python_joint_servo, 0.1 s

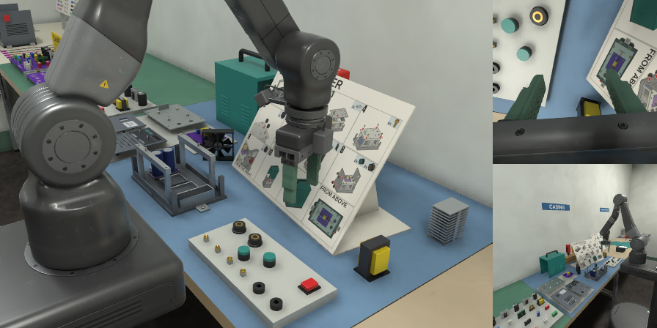R joints 4 33 111 1 36 66, 419 -88 934, 0 1 -100, 94 34 0, 68. Torso joints 511. Base. Camera -75 -642 1339, 51 74 -44, 83 -56 0
arm.servo_j([0.067, 0.577, 1.937, 0.010, 0.629, 1.150])
arm.gripper.move(0.068)
torso.move(0.511)
base.move(0.000, 0.000, 0.000)

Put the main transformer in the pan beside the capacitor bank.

arm.servo_j([0.175, 0.637, 1.831, -0.009, 0.672, 1.205])
